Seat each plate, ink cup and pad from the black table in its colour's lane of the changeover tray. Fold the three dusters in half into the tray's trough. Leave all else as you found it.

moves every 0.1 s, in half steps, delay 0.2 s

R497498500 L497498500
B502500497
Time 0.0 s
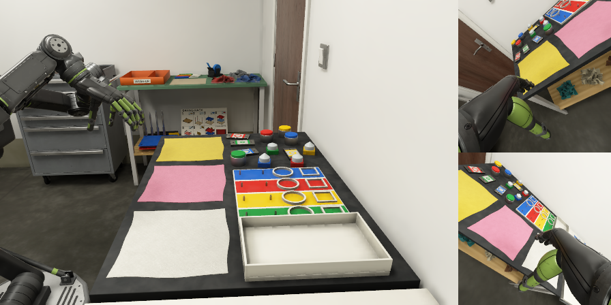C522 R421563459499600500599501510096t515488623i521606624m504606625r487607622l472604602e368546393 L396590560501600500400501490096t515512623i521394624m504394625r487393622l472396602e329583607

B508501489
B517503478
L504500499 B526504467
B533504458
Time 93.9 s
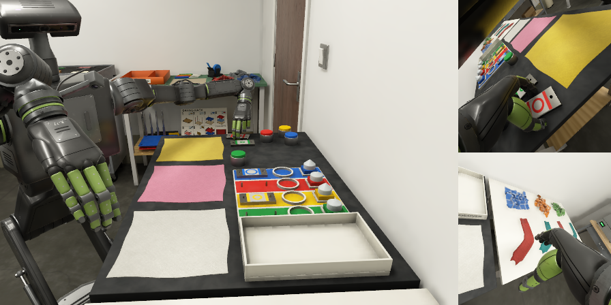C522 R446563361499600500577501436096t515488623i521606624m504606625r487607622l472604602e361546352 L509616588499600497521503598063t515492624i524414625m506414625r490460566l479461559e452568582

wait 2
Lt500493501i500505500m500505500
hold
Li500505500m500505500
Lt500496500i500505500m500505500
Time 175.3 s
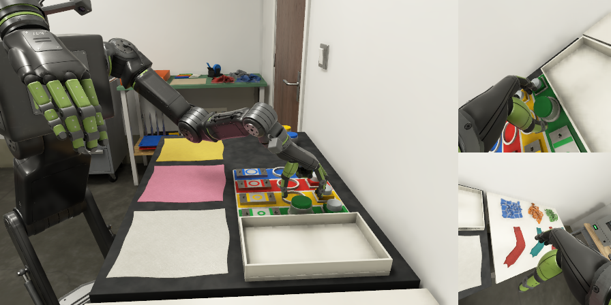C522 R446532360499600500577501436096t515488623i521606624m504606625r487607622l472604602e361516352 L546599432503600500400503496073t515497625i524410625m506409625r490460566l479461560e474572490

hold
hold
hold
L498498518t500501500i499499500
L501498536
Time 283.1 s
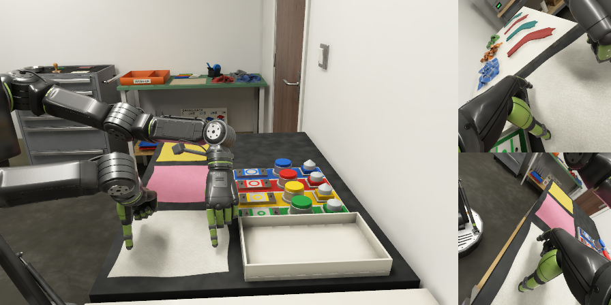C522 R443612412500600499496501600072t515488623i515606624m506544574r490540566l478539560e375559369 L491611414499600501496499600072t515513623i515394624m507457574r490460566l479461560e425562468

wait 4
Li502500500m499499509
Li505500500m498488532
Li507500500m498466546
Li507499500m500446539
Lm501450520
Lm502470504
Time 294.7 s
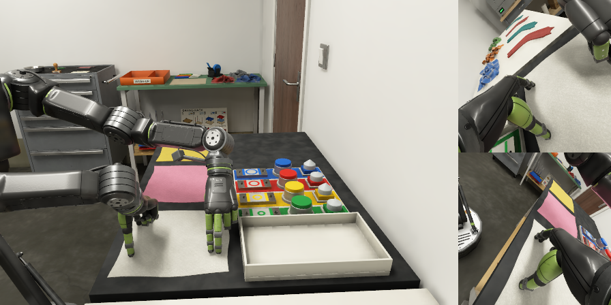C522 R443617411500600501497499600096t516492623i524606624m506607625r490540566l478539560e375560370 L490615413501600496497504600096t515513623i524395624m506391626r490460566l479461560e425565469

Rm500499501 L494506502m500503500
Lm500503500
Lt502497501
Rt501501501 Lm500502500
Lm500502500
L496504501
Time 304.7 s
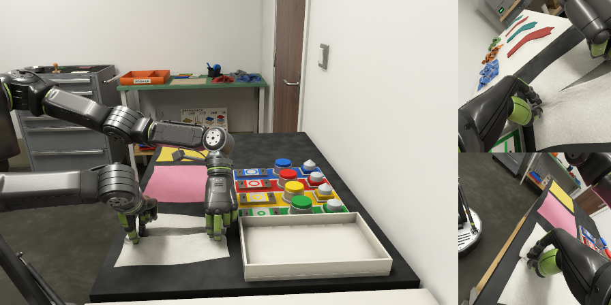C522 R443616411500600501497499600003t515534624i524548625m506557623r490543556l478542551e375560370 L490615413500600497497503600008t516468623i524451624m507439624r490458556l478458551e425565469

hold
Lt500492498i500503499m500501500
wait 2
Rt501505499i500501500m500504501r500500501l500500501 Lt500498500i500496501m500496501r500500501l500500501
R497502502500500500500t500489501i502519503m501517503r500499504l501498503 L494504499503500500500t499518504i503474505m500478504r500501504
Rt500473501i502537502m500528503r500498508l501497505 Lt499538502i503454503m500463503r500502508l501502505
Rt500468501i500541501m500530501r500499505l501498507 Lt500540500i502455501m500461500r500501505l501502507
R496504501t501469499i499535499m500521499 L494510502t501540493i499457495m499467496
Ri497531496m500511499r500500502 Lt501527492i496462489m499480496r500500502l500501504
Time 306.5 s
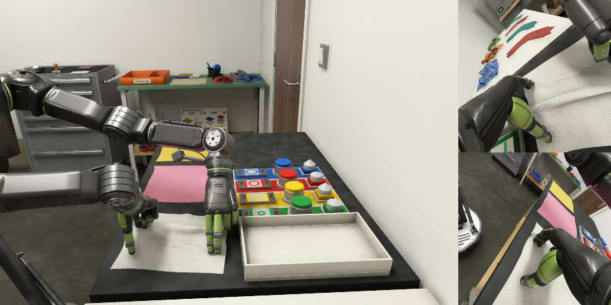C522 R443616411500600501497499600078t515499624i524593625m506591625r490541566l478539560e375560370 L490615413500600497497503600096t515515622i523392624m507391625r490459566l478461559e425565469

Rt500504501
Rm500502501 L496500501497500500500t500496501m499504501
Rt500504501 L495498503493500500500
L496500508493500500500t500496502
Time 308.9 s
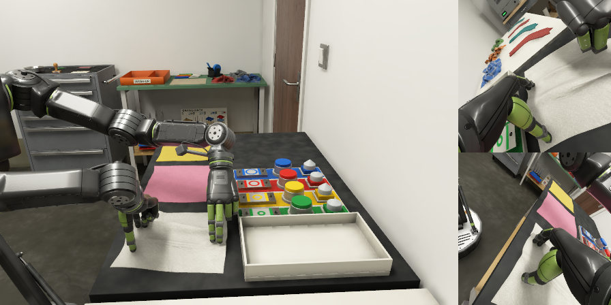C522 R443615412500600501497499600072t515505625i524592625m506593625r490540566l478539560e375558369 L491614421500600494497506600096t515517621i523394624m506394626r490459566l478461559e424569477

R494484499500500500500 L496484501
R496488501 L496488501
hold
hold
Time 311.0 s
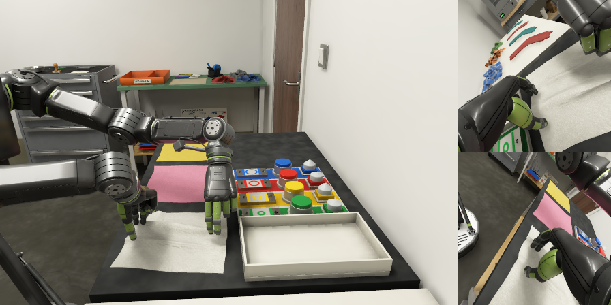C522 R443612413502600500501500600045t515516625i524575626m506576626r490540566l478539560e374557365 L490610418502600495500505600053t515488625i523423625m506418625r490459566l478461559e425567475

R496498505499504496500t501509499i500496499m500497499r500500498l500501498 L493498490502504499500t500500499i500501500m500501500
R496500505500504497500t500501500i500501500m500499500r499500500l500500501 L493500490503504498500t500497500i500504500m500505500r500500499l501500499
R496500505500504497500i500502501m500500501r500500501l500500501 L492498489t500500501i500501500m500501500r500501500l501500500
R496500505500504497500 L492500489502502496500t500493500i500503500m500502500r500500499l500500499
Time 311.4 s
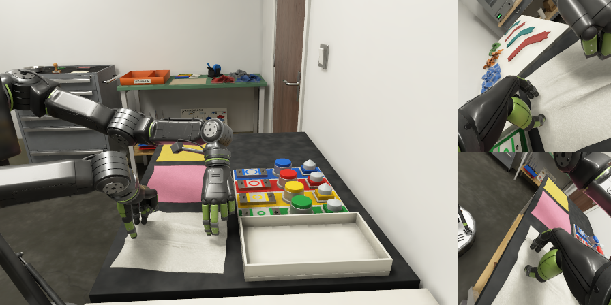C522 R443612415504600500505500600033t515523624i524571625m506573624r490540565l479540558e374557363 L490611416504600497503503600045t515485624i523426625m506424625r490459566l478461559e425567473

R497498507500504497500 L492500489502504496500t500496500i500499500r500500501l500500501
R496498505499506498500 L490500490503504498500t500496500i500501500m500502500l500501500
R496500505498504497500 L493498490t500499500i500499500m500501500l500500501
R498502504500504497500 L494502492502502499500
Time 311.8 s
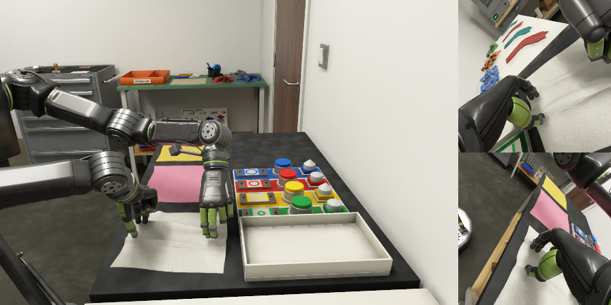C522 R443612416505600500507500600037t515521624i524573626m506573625r490540566l479539560e373558362 L489611413506600498505501600038t515480624i523428625m506426625r490460565l479461559e424567472

R497504502 L494504495m500499500
R497506500499502498500 L493506497
R497506500 L494506499
R497504500500500500500 L496504501
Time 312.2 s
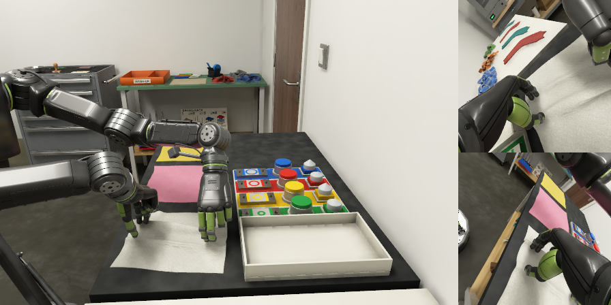C522 R443613417507600499510500599037t515521624i524573626m506573626r490540566l479539560e373559361 L488612412506600500507500600037t515479624i523427625m506427625r490460566l478461560e424567471

R497502500 L497502500
R497500500
hold
hold
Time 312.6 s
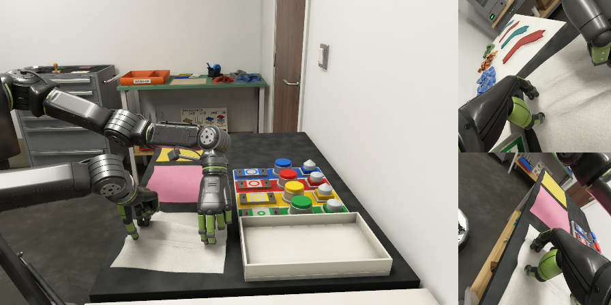C522 R443615417507600499511501599037t515521624i524573626m506573626r490540566l479539560e373559362 L488614411506600500507500600038t515479624i523427625m506427625r490460566l478461560e424567470

R496498501
R496500501 L496500501
R496502498 L496502501
R496504498 L496504501
R497504500 L496502501
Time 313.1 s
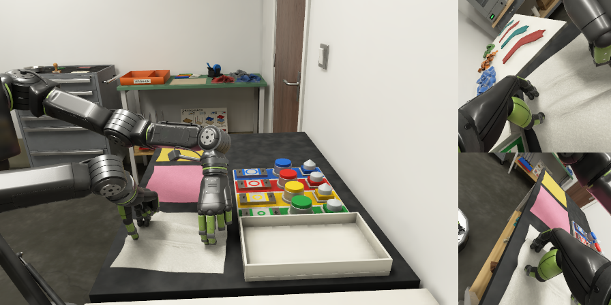C522 R443615417507600499511501599037t515521624i524573626m506573626r490540566l479539560e373559362 L488614412506600500507500600038t515479624i523427625m506427625r490460566l478461560e424567470

R497504500 L496504501
R497504500 Li501499500
R499504498
L496506501
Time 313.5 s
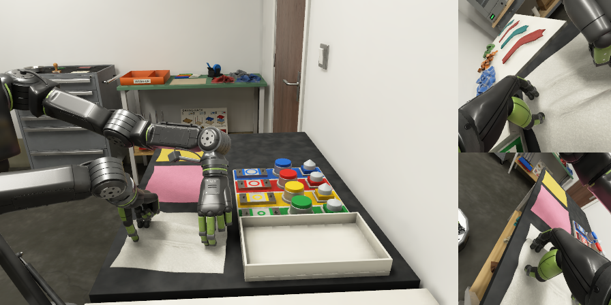C522 R443616417507600499511500599037t515521624i524573626m506573626r490540566l479539560e373560362 L488615411507600499507500600037t515479624i523428625m506427625r490460566l478461560e424567470

Li501498501
Ri500501500
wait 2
R498506497502500499500t500499500 L496506501500502500500
R498506497504500499500 L496506501497502500500
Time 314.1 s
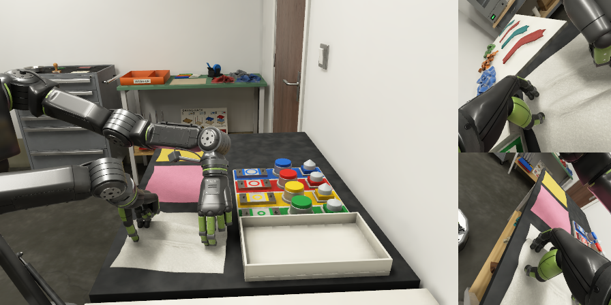C522 R443616417507600499510500599037t515521624i524573625m506573626r490540566l479539560e373560362 L488615411507600499506501600037t515479624i524428625m506427625r490460566l478461560e424567470

R498504497 L494506502497500500500i501497500
hold
R499504498502500499500
Rt499499500 Li500499500
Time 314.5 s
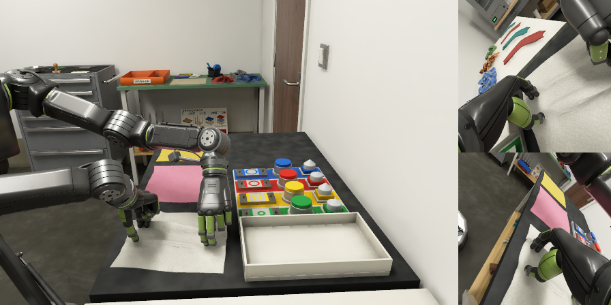C522 R443616417507600501510498599038t515520624i524573625m506573626r490540566l479539560e373561362 L488615412507600497507503600038t515479624i524426625m506427625r490460566l478461560e424568471

L497504500t500501500
R496504498 Li499499500
hold
hold
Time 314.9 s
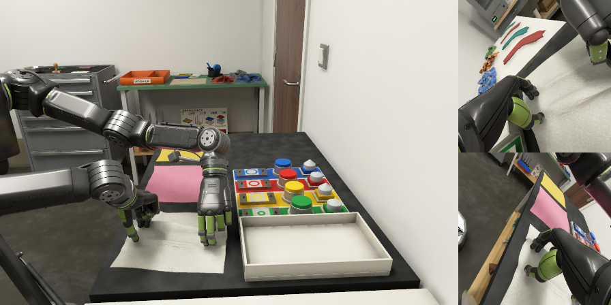C522 R443616417507600501510498599038t515520624i524573625m506573626r490540566l479539560e372561362 L488615412507600497507502600038t515479624i524426625m506427625r490460566l478461560e424568470

Lt500501501i500500501
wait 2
R499504498500500500500t500499501
R499504498498500501500
R499504498497500500500 Li500500499
hold
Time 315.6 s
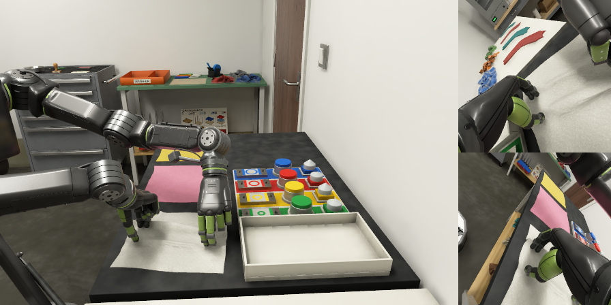C522 R443616417507600501510499599038t515520624i524573625m506573626r490540566l479539560e373560362 L488615411507600497507503600038t515479625i524426626m506427625r490460566l478461560e424568470

R498504497500500500500
hold
Lt501502500
Rt500506500i500495500m500495500 Lt500495500i500504500m500505500
hold
Ri500495500m500494500 Li500504500m500505500
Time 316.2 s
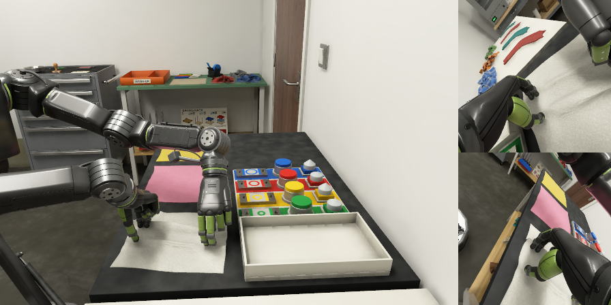C522 R443616417507600500510499599038t515521625i524574625m506573626r490540566l479539560e373560362 L488615411507600497507502600038t515479625i524426625m506427625r490460566l478461560e424568470

Ri500494500m500494500 Lt500494499i500504500m500505500
Rt500502499i500494500m500494500 L497504500t500493499i500504500m500505500
R497504500i500494500m500494500 Li500504500m500505500
Ri500493499m500494499 L496502498i500504500m500505500
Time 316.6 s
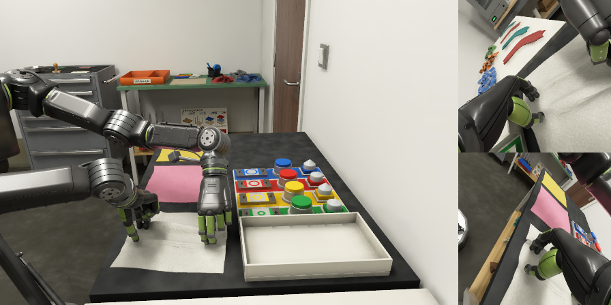C522 R443616417507600500510500599031t515522625i524569626m506567626r490540566l479539560e373560362 L488615412507600497507502600031t515478625i524431625m506432625r490460566l478461560e424568470

Ri500492500m500495500 Lt500494500i500505500m500505500
R497504495m500495500 Lt500495500i500505500m500505500
Ri499498499m500496500 L496504501t500496500i500505500m500505500
Rm500495500 Lt500494500i500506500m500505500
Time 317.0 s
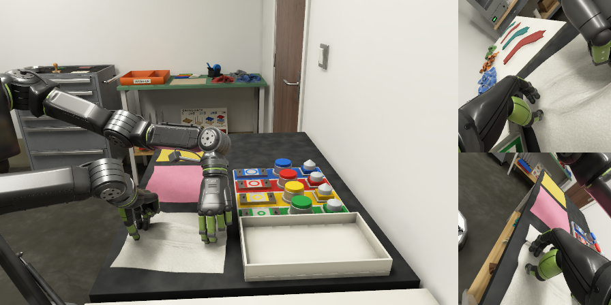C522 R443616417507600501510498599022t515524624i524564627m506559625r490540566l479539560e373560362 L488615411507600497507503600020t515472625i524435626m506440625r490460566l478461560e424568471

Rm500495500 Lt500494500i500505500m500505500
Rm500495500 Lt500494500i500502499m500505500
Rm500495500 Lt500494500m500505500
Rm500495500 Lt500493499m500505500
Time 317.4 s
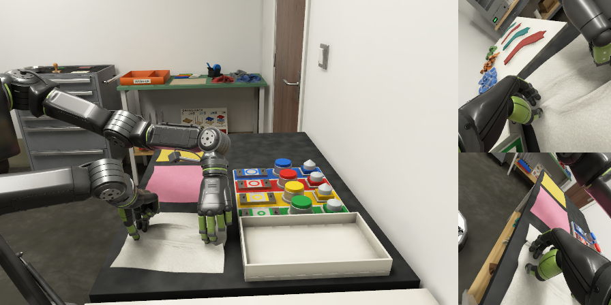C522 R443616417507600501510498599020t515524624i524565626m506553625r490540566l479539560e373560362 L488615411507600496507503600011t515467625i524437626m506446625r490460566l478461560e424568470

R498506497t500502500m500500499 Lt500493500m500506500
Rt500507499i500495499m500499498r500500498l500500499 Lt500493499
R498504494t501512498i499493499m500497498r500500497l500500497
Rt501512498l501500497 Lt501493498i499503500m500503499l501500499
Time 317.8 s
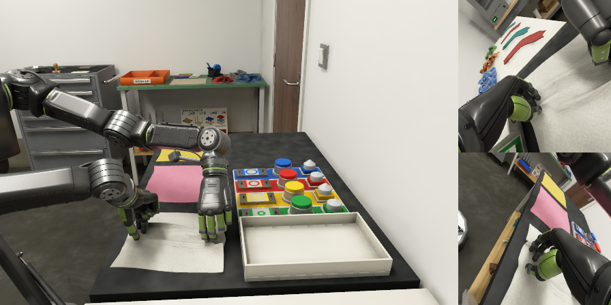C522 R443616417507600501510499599018t515524624i524565626m506549625r490540566l479539560e373560362 L488615412507600497507503600003t515463625i524438625m506452626r490460566l478461560e424568471

R498506494i499493498r500500497 Lt501489496i499505499m499505497r500500497l501500498
Rt500505499i499492498m499497499r500500497l501501497 L496504498t501487495i499506498m499506496l501500497
Lt501487496r500500497
R497504492r500500497 L495502496r500500497l501500497
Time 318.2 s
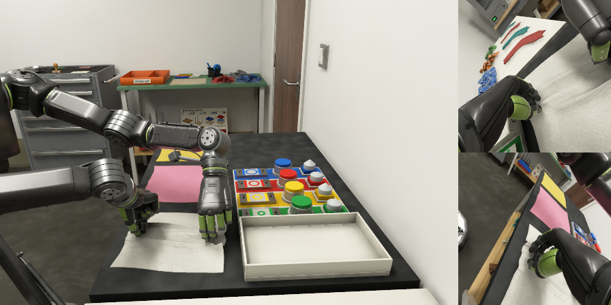C522 R443616418507600501510498599003t516536622i523562625m506546623r490540563l479539557e373561362 L488615412507600497507502600000t515461625i523442625m506453626r490460565l479461559e424568471

Rm500498500r500500497l500500498 Li500501500r500500497
Rt500503500i500493499l500500498 Ll500500498
Rm500498500r500501497l500500498 Lr500500497l500500498
Rt500503499i499493498m500497499l500501498 Ll500500498
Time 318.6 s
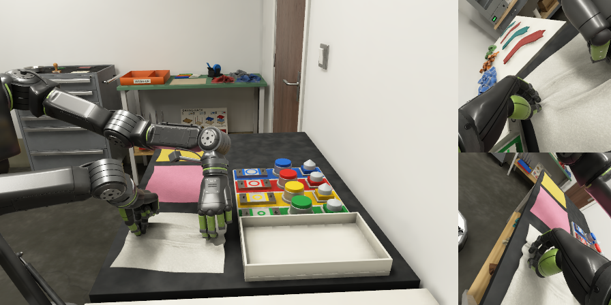C522 R443616418507600501510498599001t516537622i523561625m505544623r491540559l479540554e373561362 L489615412507600497507502600000t516459625i523444624m506453625r490460561l479461555e424568471

Rt500504499i499492498 Lr500499497l500499498
Rt500505499r499501499 Ll500499498
Rl500501499 Lr500499498
Rr499501499 Lr500499498l500499498
Rt501513495i498489496m499495497r500501500l500500501 Lt501481492i499504498m499509495r500498499l500499500
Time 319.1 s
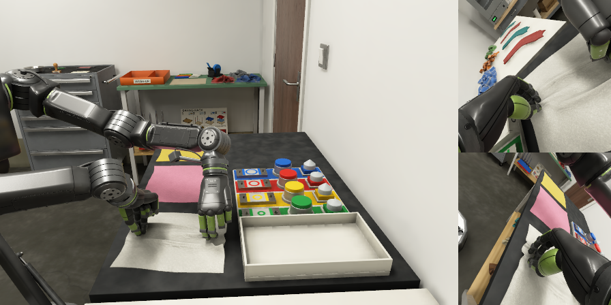C522 R443616417507600501510498599000t516538623i524559626m506544624r490541557l478541551e373560362 L489615412507600497507502600000t516459625i523444624m506453625r490459558l478459552e424568471

Rt502522490i497484494m498490494l500500501 Lt503471486i498509497m498513492
Rt502524488i497485494m499488492r500501500 Lt503469484i498511496m499515491
Rl500500499 Ll500500499
Rm499495496
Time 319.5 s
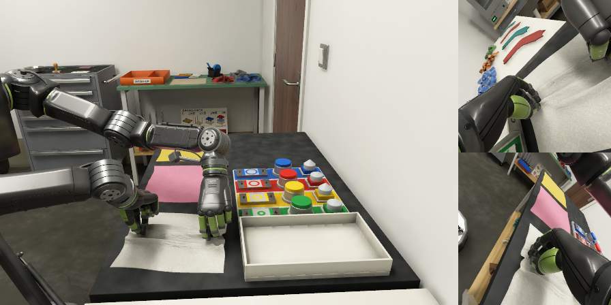C522 R443616417507600501510499599000t517547620i524554624m505537620r490542557l478542552e372561362 L488615412507600497507502600000t516456624i523444624m505459622r490457557l478459552e424568471

R497498500500500500500t502516492i497486494 L497498500t503471484m499508494r499500499
hold
Rr500501499
hold
Rt502516491
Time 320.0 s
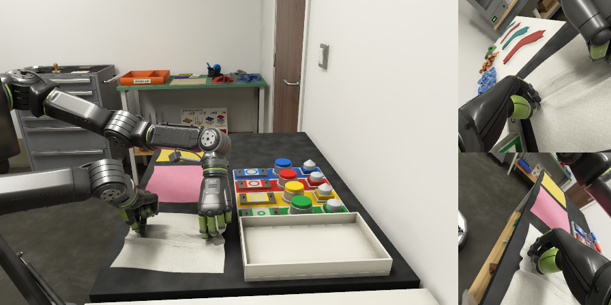C522 R443616417507600501510499599000t517548620i525553624m505536619r490543556l478542551e373560362 L489615412507600497507503600000t516456624i523444624m505460622r489457556l478459551e424568471

hold
R496494498t501511495i496490496m500499499 L496494501t502476489i498509497m499505497
R496490498t500507497i497492497m500501501 L496488501t501481491i499507498m500503498
R497482500t500504498i497493497m500502501 L496482501t501484493i499505498m500502498
R496476501t500503499i498493497m500502501 L494476499t501486494i499505498m500502499
R496474501t500502500i499494498m500503502 L494472499t500488495i499504499m501500500
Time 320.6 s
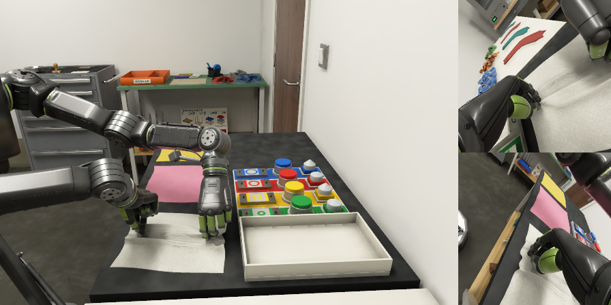C522 R443615417507600501510499599000t517547620i524553625m505537620r490543556l478542551e373560362 L489614412507600497507502600000t516455624i524443624m505460622r489457556l478459551e424568471

R497474500t500501500m501507503 L497472500t500490496i499504499
R497478500t499492503i500498500m501511505r500500499l500501499 L497478500t500491496
R497484500i500499500m501510504r500499501l501500501 L496484501t500491497i499503499
R497490500t498492502r500499503l501499502 L496490501m499500500
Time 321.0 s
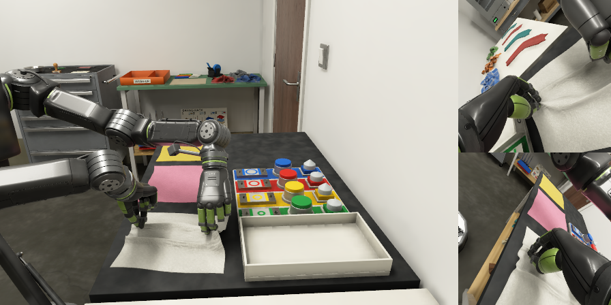C522 R443610417507600501510499599000t517547621i524554625m505539620r490543556l478542551e373557361 L489609412507600497507503600000t517455623i524443624m506459623r489457556l478459551e424567472

Rr500499504l501498503 Lt499492497
Rr500499503l501499503
Lm501500500
Rt499501500i499499499m500499500r500499501 Lt500493497i499503499m501500500
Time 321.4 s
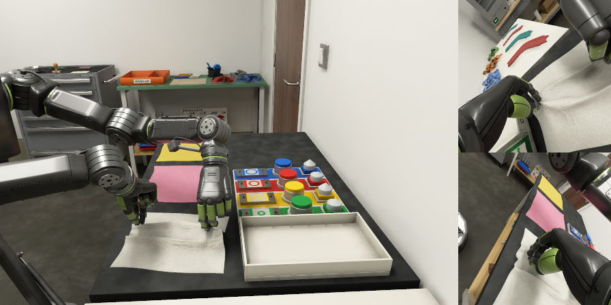C522 R443609417507600501510499599000t517540623i524553625m506547623r490542559l478540553e373557361 L488608412507600497507503600000t516454623i524442624m505459623r489457556l478459551e424567472

Rt499497501i499500500m500502501r500499502l500499502
Rt498500501i500498500r500499506l500499505
Rt498501501r500499506l500499505
Rt499503501
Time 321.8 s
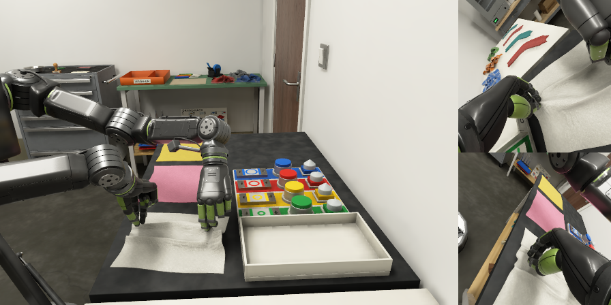C522 R443609417507600501510499599000t516538623i523553625m506548624r490541561l479540555e373557361 L488608412507600497507503600000t517454623i524441625m506458623r489457556l478459551e424567472

Rt500504500i500499500
Rt500504500
Rt501504499i499498500m500498499r500500499
Ri499499500m500498499l500500499
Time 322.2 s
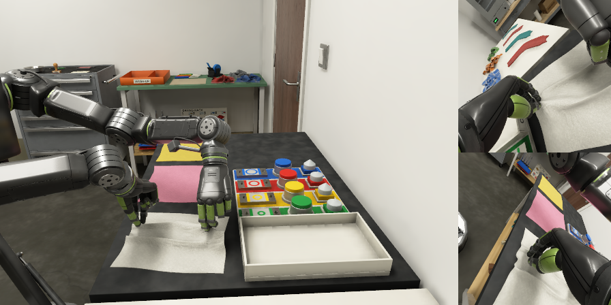C522 R443609417507600501510499599000t515540624i524551625m506550625r490540566l479539559e373557361 L488608412507600497507503600000t517454623i524441625m506458623r489457556l478459551e424567472

R497498500503498500500t500493500i501508501m501508501
R496500501504498499500t500479501i501519501m500518501r500500501l501500500
R496500501506498501500t500474501i501526501m500529501l500500501
R497500500508496501500t500477499i500523499m500521499
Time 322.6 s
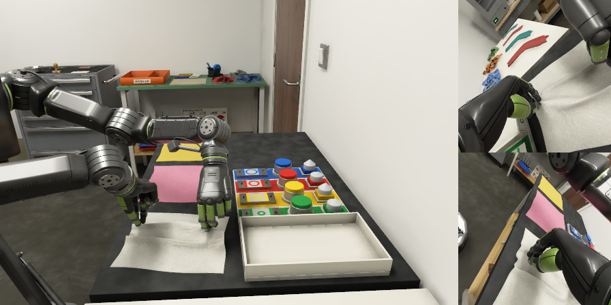C522 R443609417507600501510498600000t515540624i523552626m506551625r490540565l478539559e373557361 L488608412507600497507503600000t517454623i524441625m506458623r489457556l478459551e424567472

R498502501508494501500t500487499i499515499m500515499e504498512
R498502501507496500500
R497500500507496500500
R494502499508496501500
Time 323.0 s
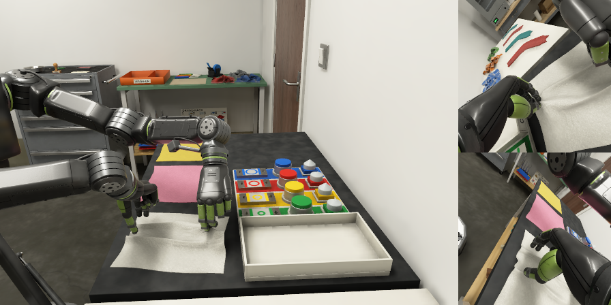C522 R443610418506600507506492599052t515513624i524580626m506580625r490540566l478539560e373557362 L488608412507600497507503600000t517454623i524441625m506458623r489457556l478459551e424567472

R496504501507496503500
R498506501506496501500
R498510501
R497512500
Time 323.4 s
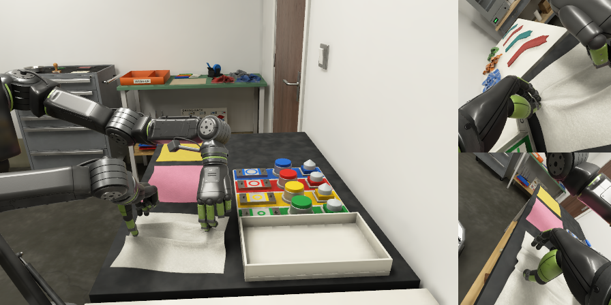C522 R443611418504599513504487599055t515511624i524582626m506582625r490540566l478539560e373559364 L488608412507600497507503600000t517454623i524441625m506458623r489457556l478459551e424567472

R496510498
R494506499
R496504501
hold
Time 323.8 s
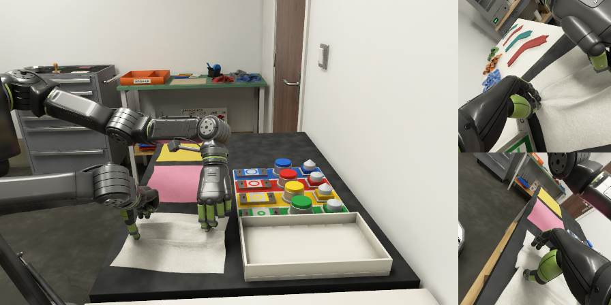C522 R443613418504599514503486599055t514512624i524582626m506582625r490540566l478539560e373561365 L488608412507600497507503600000t517454623i524441625m506458623r489457556l478459551e425567472

R496500498t502499500
hold
hold
Rt502500500
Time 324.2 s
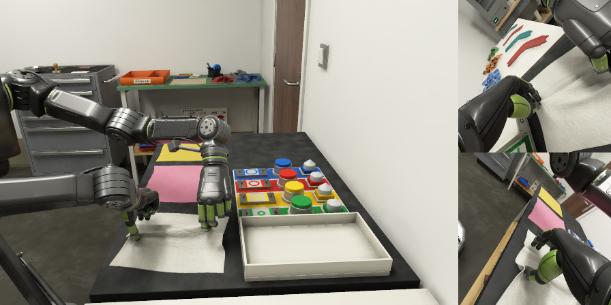C522 R443614418504599514503486599054t514512624i524582626m506582625r490540566l478539560e373561365 L488608412507600497507503600000t517454623i524441625m506458623r489457556l478459551e425567472

hold
hold
hold
hold
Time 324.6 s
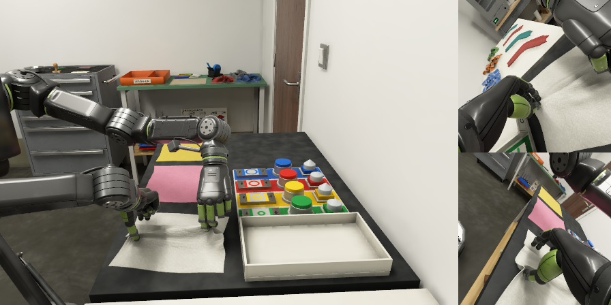C522 R443614418504599514503486599055t516512624i524582626m506582625r490540566l478539560e373561365 L488608412507600497507503600000t518454623i524441625m506458623r489457556l478459551e424567472

hold
Rt500499501
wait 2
R496500501
hold
R496502501t500501499
hold
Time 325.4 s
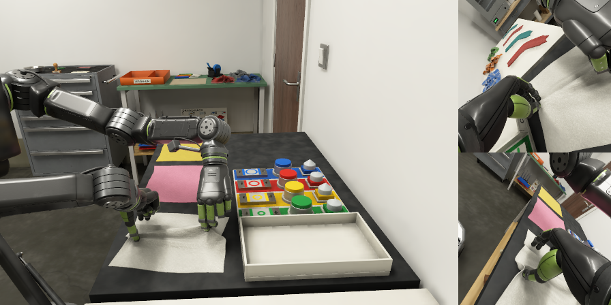C522 R443614418504599514503486599055t516511625i524582626m506582625r490540566l478539560e373561365 L488608412507600497507503600000t518454623i524441625m506458623r489457556l478459551e424567472

R497500500
hold
Rt499501500
Lt498494498
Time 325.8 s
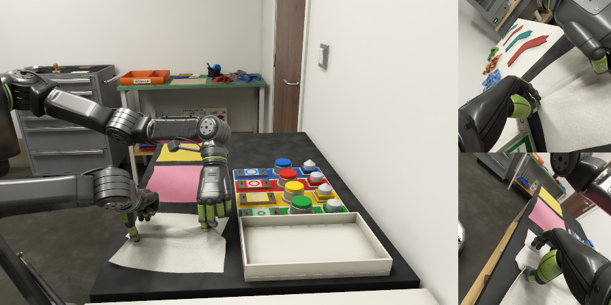C522 R443615418504599514503486599055t515511624i524582626m506582625r490540566l478539560e373561365 L488608412507600497507503600000t518454623i524440625m506458623r489457556l478459551e424567472

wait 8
R497500495
R496500491
R495500486t499501500
R495500486
R497502485t499498501
